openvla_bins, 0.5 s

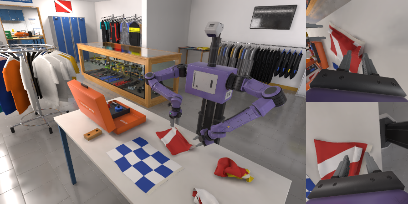R 171 174 1360, -2 91 41, 75 -26 60, 47. L 291 266 1143, -39 48 79, 33 87 -37, 35. Base. Camera 776, 2 -91 -41

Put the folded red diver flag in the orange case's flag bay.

104 135 99 129 68 102 139 129 122 136 111 134 119 127 128 128 128
